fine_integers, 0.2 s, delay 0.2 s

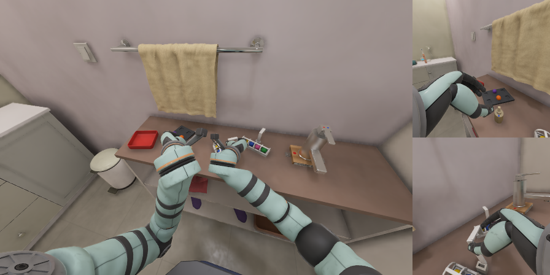R 599 48 93, 74 39 -55, 48 -88 3, 22, tips 13 16 104, 13 64 105, 6 38 52. L 469 212 194, 71 -6 -70, -23 -96 -16, 30, tips 12 -18 104, 18 -60 105, 3 -60 105. Base. Camera 186 25 521, 67 23 -70, 27 -96 -6
59884,4826,9280,-25086,-6631,-13598,2204,1287,1617,10430,1271,6377,10521,567,3784,5229,46946,21216,19356,-28145,4264,-11951,2955,1222,-1815,10427,1784,-6027,10487,328,-6032,10533,0,0,0

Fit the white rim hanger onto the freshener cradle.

59987,4689,9039,-25108,-6471,-13438,691,1481,4074,9725,1576,3874,9811,567,3787,5221,46939,21223,19359,-28134,4271,-11943,2910,1232,-1824,10429,1779,-5954,10483,333,-6069,10533,1,6,4
